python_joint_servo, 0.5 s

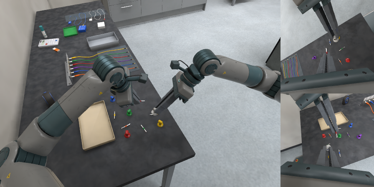R joints 59 32 -57 121 -104 77 -164, 530 8 125, 9 61 -79, 89 -41 -21, 13. L joints 67 35 -58 117 -108 91 -35, 592 81 148, 24 -34 -91, -91 25 -34, 5. Torso joints 663. Camera 143 203 682, 65 -20 -73, -35 -94 -5
right.servo_j([1.024, 0.559, -0.998, 2.105, -1.821, 1.344, -2.861])
right.gripper.move(0.013)
left.servo_j([1.166, 0.603, -1.010, 2.050, -1.887, 1.589, -0.607])
left.gripper.move(0.005)
torso.move(0.663)

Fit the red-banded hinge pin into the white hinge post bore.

right.gripper.move(0.000)
left.servo_j([1.182, 0.592, -1.042, 2.123, -1.831, 1.606, -0.783])
left.gripper.move(0.000)
